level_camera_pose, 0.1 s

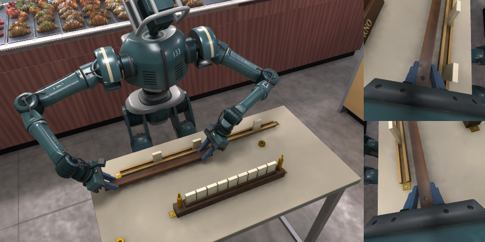R -293 949 691, 57 79 23, 37 0 -93, 29. L 57 950 832, -57 79 -23, -37 0 93, 29. Base. Camera 1834, -2 67 74, 100 3 0
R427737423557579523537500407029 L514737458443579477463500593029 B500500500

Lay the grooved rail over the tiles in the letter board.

R428727421557579523537500407019 L515727457443579478463500593019
